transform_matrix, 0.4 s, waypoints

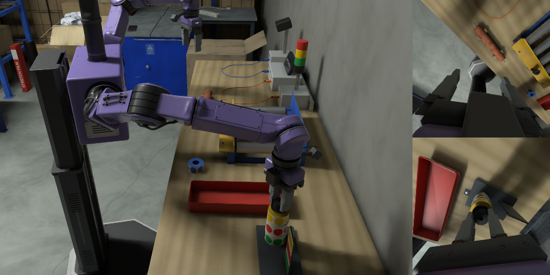R 512 -599 999, 0 0 -100, 35 -94 0, 31. L 425 273 1150, 0 0 -100, 35 -94 0, 94. Base. Camera 180 -1274 1649, 17 83 -53, 98 -20 0
right matrix: 0.936 0.352 0.002 0.512 0.352 -0.936 0.005 -0.599 0.003 -0.004 -1.000 0.999; gripper: 0.031
left matrix: 0.937 0.350 -0.002 0.425 0.350 -0.937 0.000 0.273 -0.002 -0.001 -1.000 1.150; gripper: 0.094
base: 0.000 0.000 0.000

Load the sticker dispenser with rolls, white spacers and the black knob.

right matrix: 0.942 0.337 0.008 0.512 0.337 -0.942 0.001 -0.601 0.008 0.002 -1.000 0.999; gripper: 0.044
left matrix: 0.938 0.347 -0.002 0.425 0.347 -0.938 0.001 0.272 -0.002 -0.001 -1.000 1.150
